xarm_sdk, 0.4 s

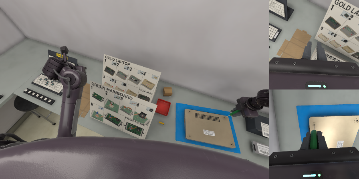R 428 -601 121, 0 0 -100, -100 4 0, 18. L 494 330 330, 56 6 -83, 10 -99 0, 14. Base. Camera 123 5 813, 52 5 -85, 9 -100 0
right.set_servo_cartesian([428.3, -600.5, 121.4, 179.8, -0.1, -92.2])
right.set_gripper_position(138)
left.set_servo_cartesian([494.4, 329.7, 329.6, -179.8, -34.3, 5.6])
left.set_gripper_position(109)
base.move(0.0, 0.0, 0.0)

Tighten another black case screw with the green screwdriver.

right.set_servo_cartesian([428.1, -601.3, 120.0, 179.8, -0.1, -145.7])
right.set_gripper_position(1)
left.set_servo_cartesian([494.6, 329.2, 329.6, -179.7, -34.4, 5.6])
base.move(0.0, -0.2, 0.0)
